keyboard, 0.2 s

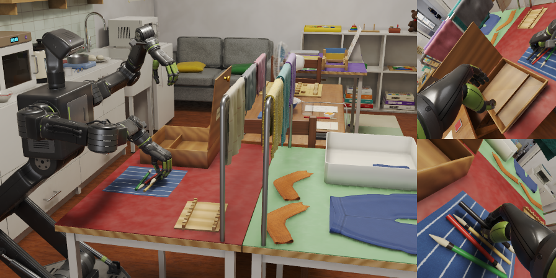R -182 723 1840, -1 100 2, 99 1 -10, 0, tips 16 42 123, 22 53 125, 4 49 124, -12 47 121, -27 52 109. L -194 431 2179, 1 100 1, -84 0 55, 50, tips 15 -14 124, 21 -79 126, 4 -80 126, -12 -80 122, -28 -81 109. Base. Camera 1527, 0 30 95, 100 1 0

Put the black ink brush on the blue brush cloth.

R> index 0 -1 0
